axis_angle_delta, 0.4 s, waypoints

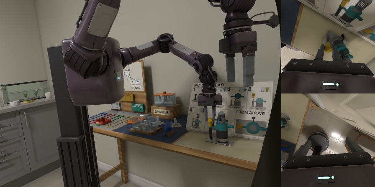R 535 -289 346, 0 0 -100, 0 -100 0, 110. L 545 114 112, 0 1 -100, 99 -15 0, 23. Base. Camera 332 -841 412, -13 98 -15, 99 11 -10

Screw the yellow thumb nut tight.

right position: 0.0 0.0 0.0; rotation: -0.93 -0.36 -0.07 0.1
left position: 0.0 0.0 -0.1; rotation: -0.22 0.16 -0.96 0.6; gripper: 4.3
base: 0.0 0.0 0.0
